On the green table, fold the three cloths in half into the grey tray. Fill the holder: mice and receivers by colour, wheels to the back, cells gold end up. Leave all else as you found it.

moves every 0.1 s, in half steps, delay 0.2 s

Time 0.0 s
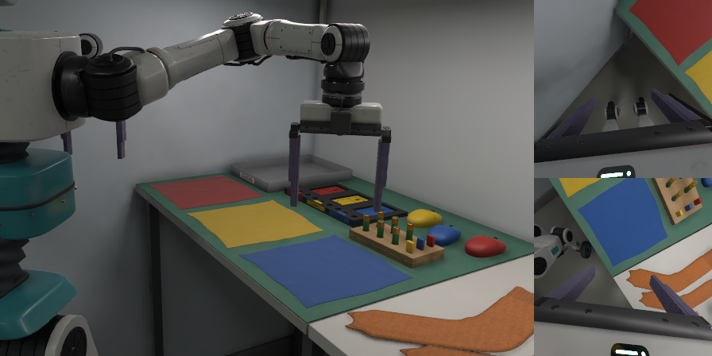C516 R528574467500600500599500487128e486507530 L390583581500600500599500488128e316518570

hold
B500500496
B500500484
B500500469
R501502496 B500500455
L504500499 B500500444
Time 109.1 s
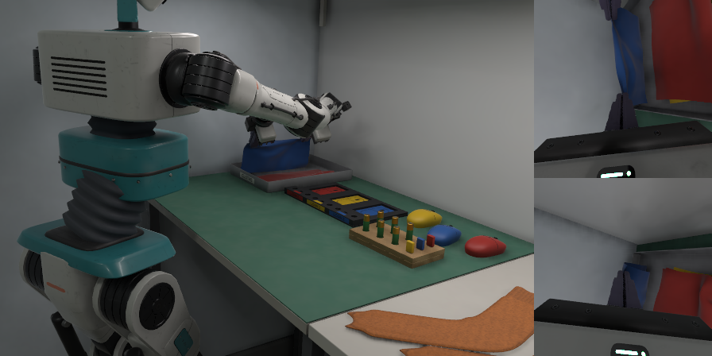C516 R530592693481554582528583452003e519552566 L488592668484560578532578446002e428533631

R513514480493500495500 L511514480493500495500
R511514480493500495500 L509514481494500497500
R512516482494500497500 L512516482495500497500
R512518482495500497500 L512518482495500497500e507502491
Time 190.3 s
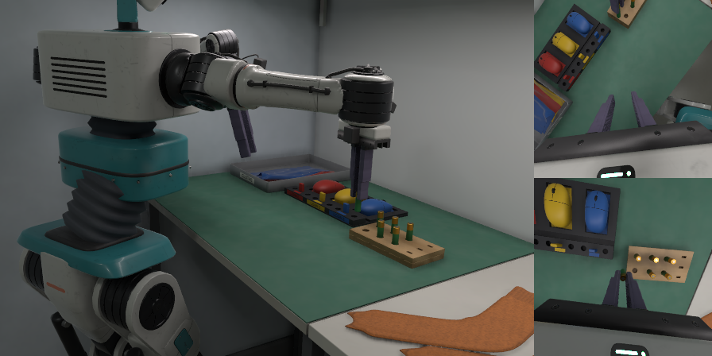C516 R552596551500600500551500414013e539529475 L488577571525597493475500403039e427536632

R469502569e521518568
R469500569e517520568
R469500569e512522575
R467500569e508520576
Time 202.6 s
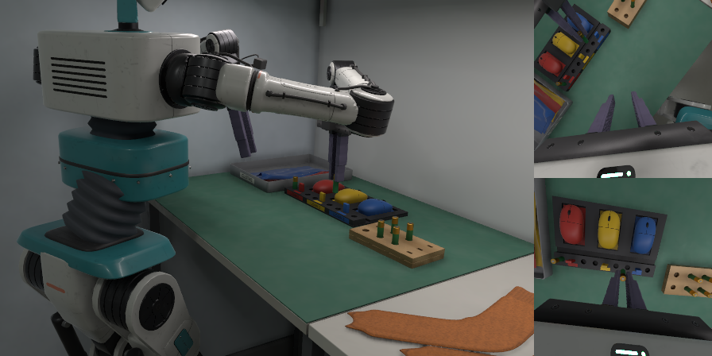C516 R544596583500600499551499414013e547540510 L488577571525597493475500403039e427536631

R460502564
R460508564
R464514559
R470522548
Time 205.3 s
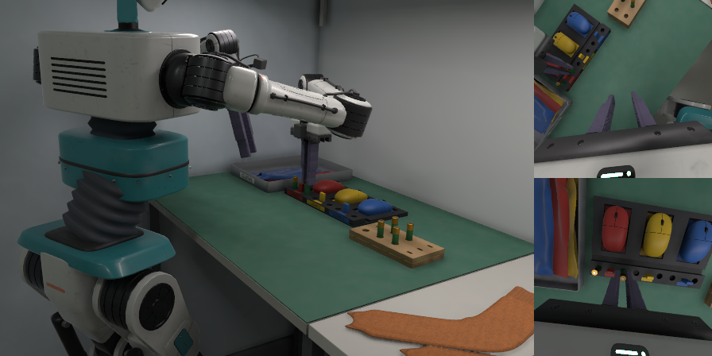C516 R528606609500600500551499414013e541546536 L488577571525597493475500403039e427536632

R500506500
R500506500
R500506500
R500506500
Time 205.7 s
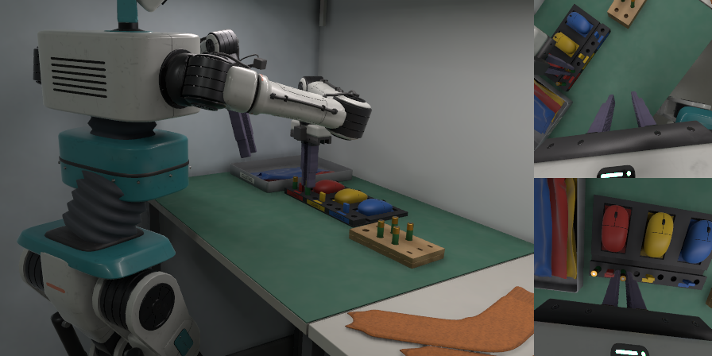C516 R528608609500600500551500414013e541547536 L488577571525597493475500403039e427536632

R500504500
R500502500
hold
hold
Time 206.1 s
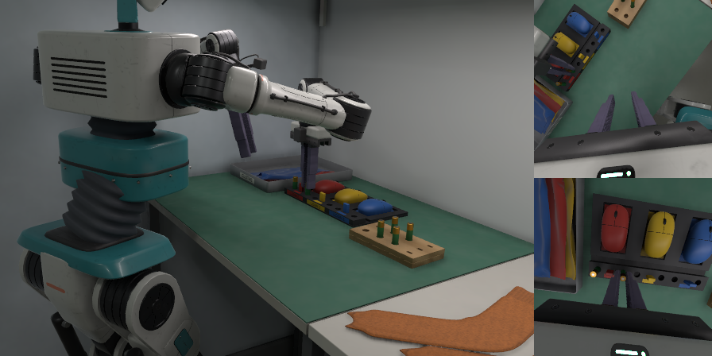C516 R528609609500600500551499414013e541547536 L488577571525597493475500403039e427536632

R500500500500500500509
hold
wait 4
R500498500
R500488500
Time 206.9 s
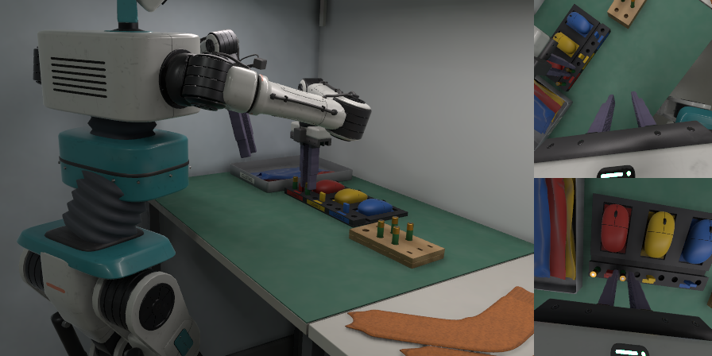C516 R528609609500600500551499414022e541547536 L488577571525597493475500403039e427536632

R500474500
R503462494
R508454483
R517460463e517476463
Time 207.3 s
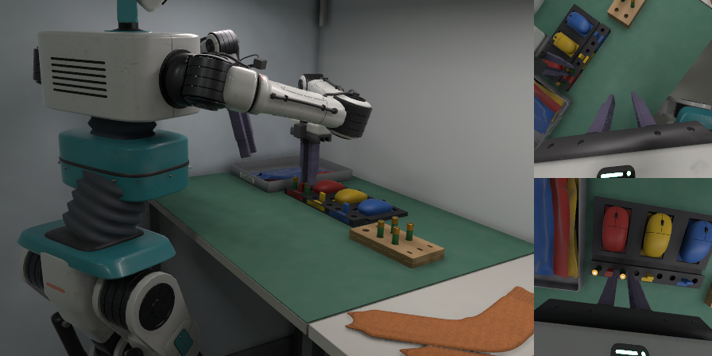C516 R528605609500600500551499414022e541546536 L488577571525597493475500403039e427536632

R525472444
R530484435
R529496433
R531500433
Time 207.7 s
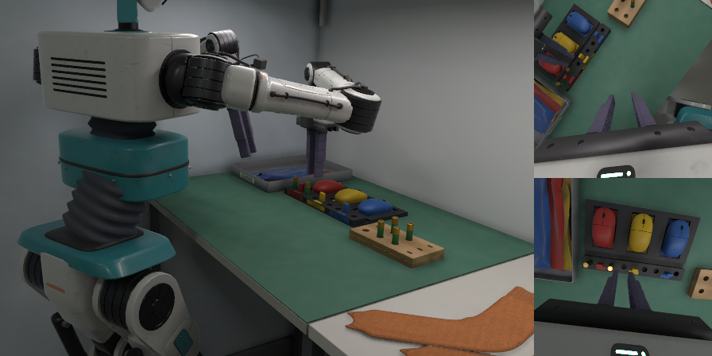C516 R532597600501600500551500414022e544542529 L488577571525597493475499403039e427536632

R531500433
R531500431
R531500433500500500503
R531500433
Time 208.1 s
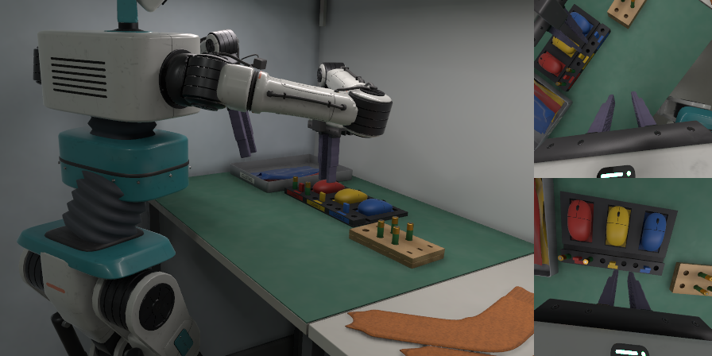C516 R539597585500600500551500414022e547541513 L488577571525597493475499403039e427536632

R531500433498500500504
R531500431
R531500431
R529500433
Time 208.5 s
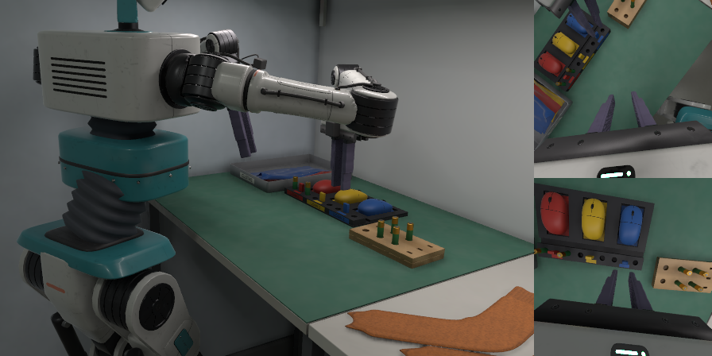C516 R546597569501600500551500414026e546537497 L488577571525597493475499403039e427536632

R529500433
R531500433
R531500431
R531500433
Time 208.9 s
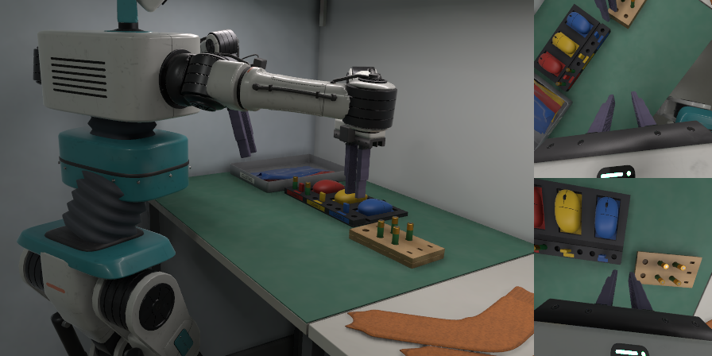C516 R552597554501600500551500414026e542533482 L488577571525597493475499403039e427536632

R531504433
R531512433
R528520440
R518530457
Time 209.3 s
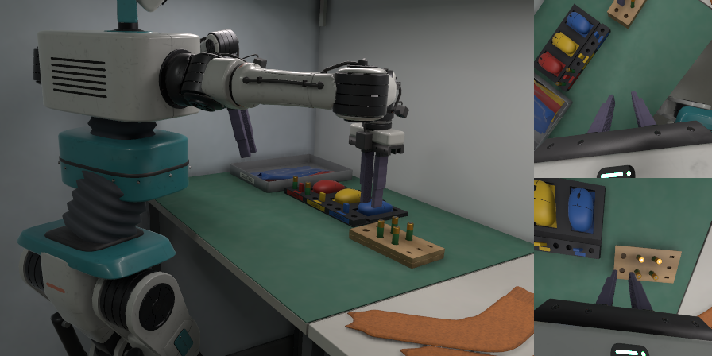C516 R559598539500600500551500414026e535526469 L488577571525597493475499403039e427536632

R511536476
R505534489
R502526498
R500514500
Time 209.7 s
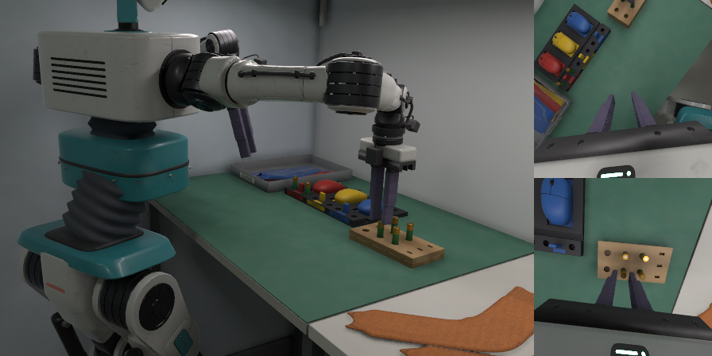C516 R563605531500600500551499414026e531523464 L488577571525597493475499403039e427536632

hold
hold
R500500500500500500497
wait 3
R500500500500500500497
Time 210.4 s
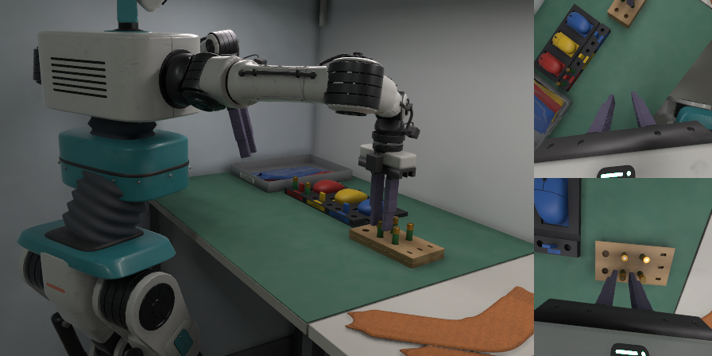C516 R563607531500600499551499414026e532523465 L488577571525597493475500403039e427536631

R500500500500500500496
hold
R500500500500500500497
hold
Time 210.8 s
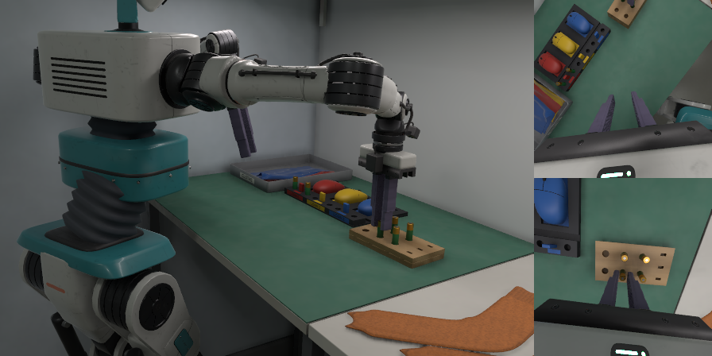C516 R563607531500600499551499414019e532523465 L488577571525597493475500403039e427536631

R500500500500500500497
hold
R500500500500500500497
hold
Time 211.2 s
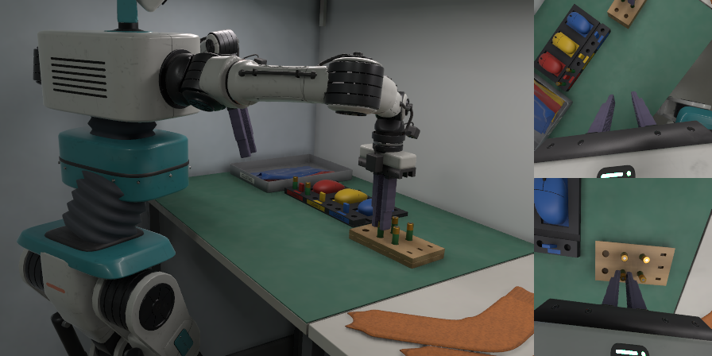C516 R563607531500600499551499414014e532523465 L488577571525597493475500403039e427536631

R500500500500500500497
hold
R500500500500500500497
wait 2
R500494500
R500490500
R500484500
R498480502
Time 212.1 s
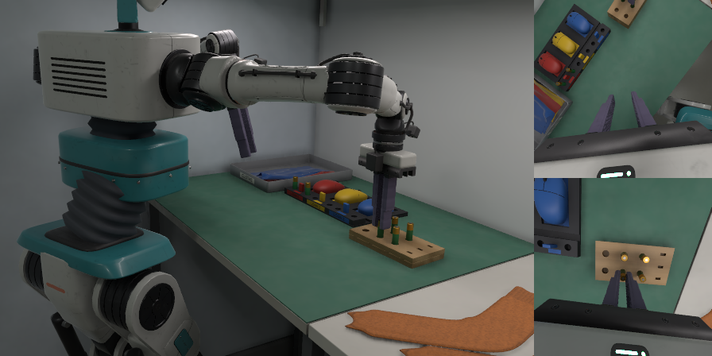C516 R563606531500600499551499414013e532523464 L488577571525597493475500403039e427536631

R495470509
R493462519
R485464536
R477470554
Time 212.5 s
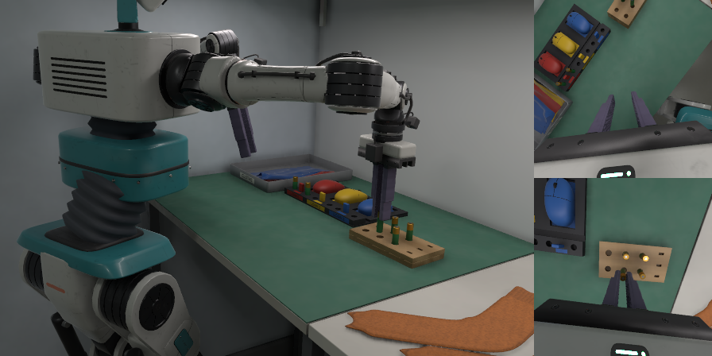C516 R562601532500600500551499414013e532523464 L488577571525597493475500403039e427536631

R472482562
R472494564
R470500565
R470500565
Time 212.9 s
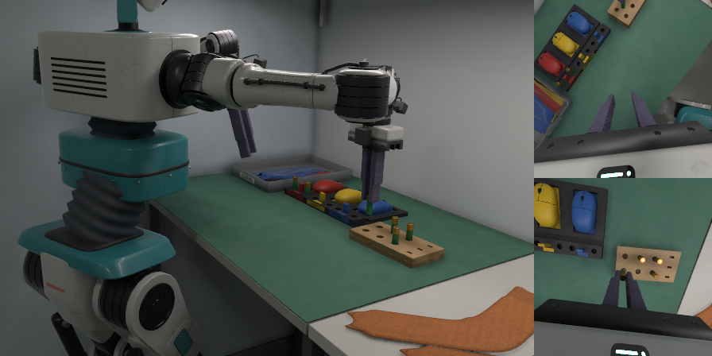C516 R557595544501600499551499414013e536527471 L488577571525597493475500403039e427536631

R471500567e524520557
R473500566
R473500566
R470502565
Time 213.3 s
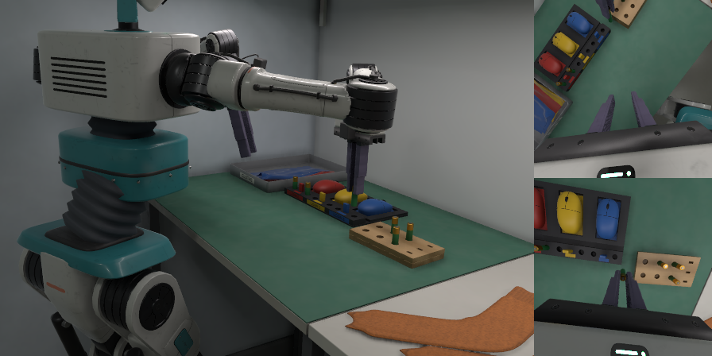C516 R551595557500600499551499414013e542533483 L488577571525597493475500403039e427536631

R470502565
R471502567
R473500566502500500500
R472500564
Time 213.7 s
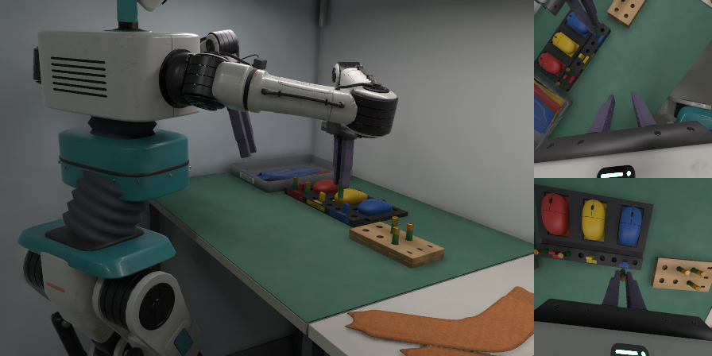C516 R544596574500600499551499414013e546538498 L488577571525597493475500403039e427536631

R470502565e499506569
R470504565
R472508564
R474514560
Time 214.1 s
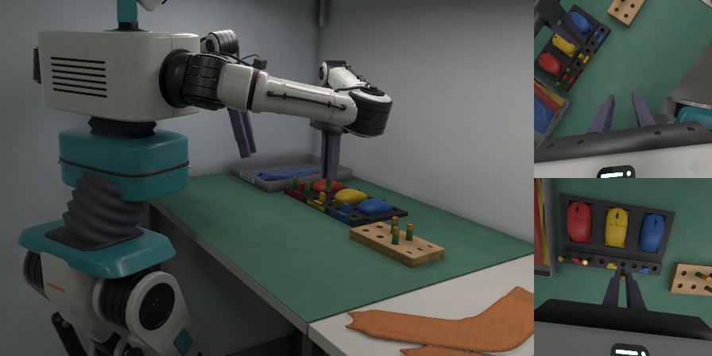C516 R539596586500600500551499414013e546540513 L488577571525597493475500403039e427536631

R478524549
R484530534
R492528517
R499522504
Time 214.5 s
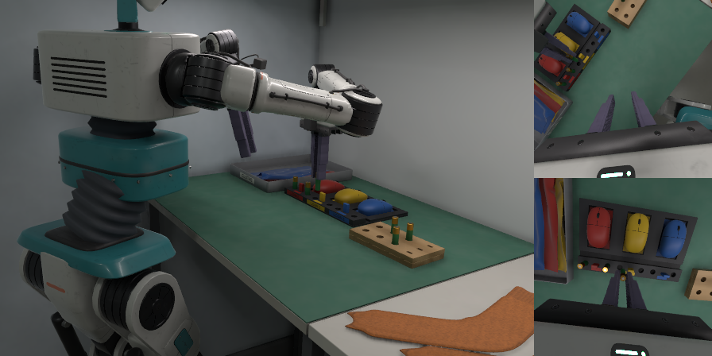C516 R533600600500600499551499414013e544543526 L488577571525597493475500403039e427536631

R500514500
hold
hold
hold
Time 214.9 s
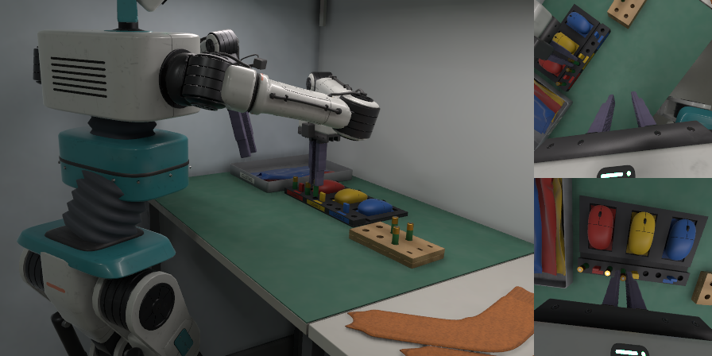C516 R533604602500600500551500414013e544545528 L488577571525597493475500403039e427536631

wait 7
R498504500
R498506500
R500506500
R500506500
R500506500
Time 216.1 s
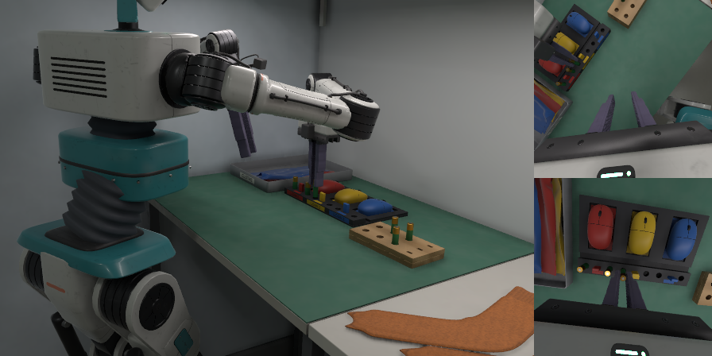C516 R532605602500600500551500414013e544546528 L488577571525597493475500403039e427536632

R500506500
R500506500
R500506500
R500506500
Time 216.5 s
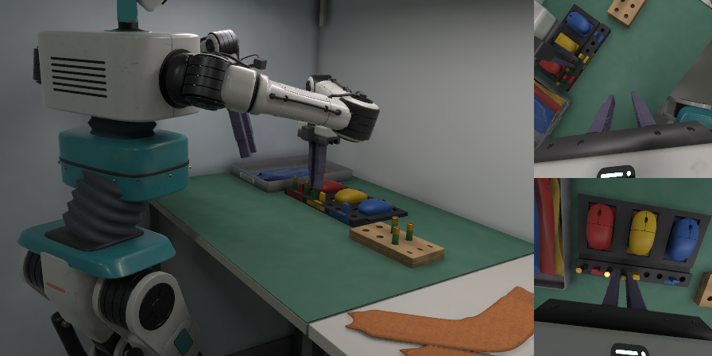C516 R533606602500600500551500414013e543546528 L488577571525597493475500403039e427536632

R500506500
R500506500
R500506500
R500506500
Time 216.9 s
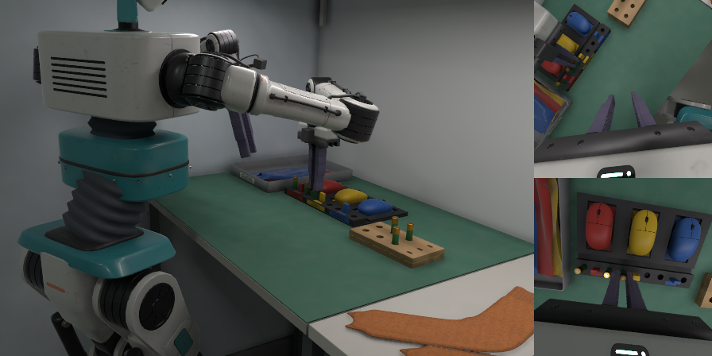C516 R533608602500600500551500414013e543547528 L488577571525597493475500403039e427536632

R500504500
R500502500
hold
hold
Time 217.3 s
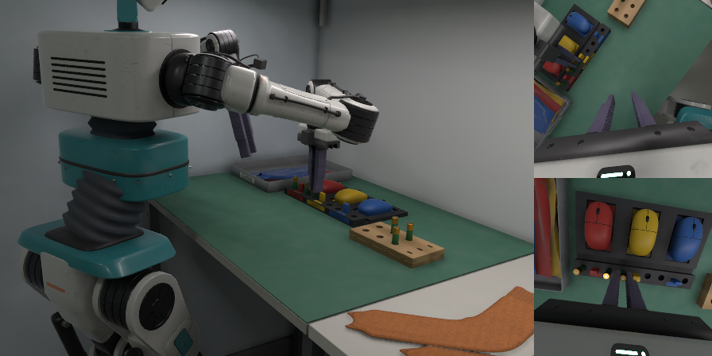C516 R533609602500600500551500414013e543547528 L488577571525597493475500403039e427536632

R500500500500500500509
hold
hold
hold
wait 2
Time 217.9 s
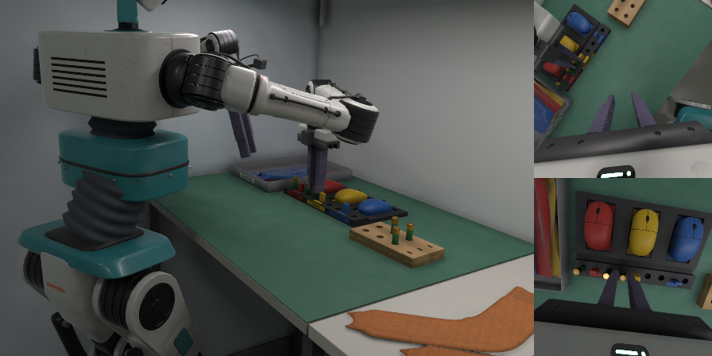C516 R533609602500600500551500414022e543547528 L488577571525597493475500403039e427536632

R500498500
R500488500
R500474500
R503462494
R510456485
R522462467
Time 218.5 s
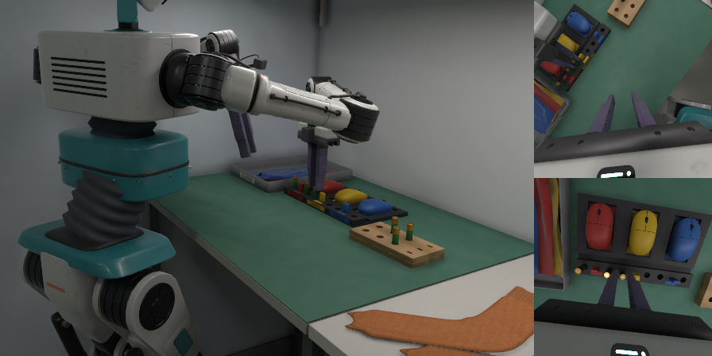C516 R533606602500600500551500414022e543546528 L488577571525597493475500403039e427536632

R531472449
R536484441e512478442
R538494438
R538498440
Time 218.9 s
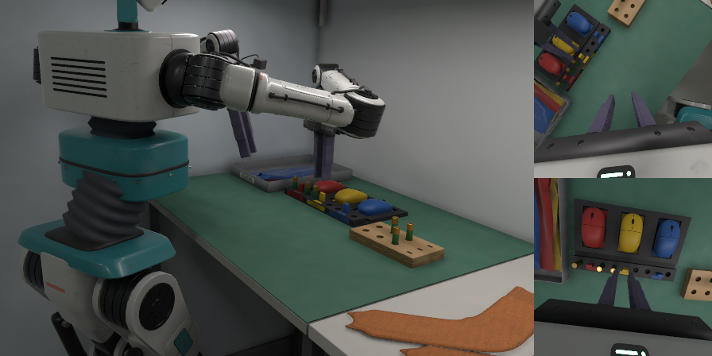C516 R537598595501600500551500414022e545543521 L488577571525597493475499403039e427536632

R538500438498500500503
R538500438
R538500438
R538500438
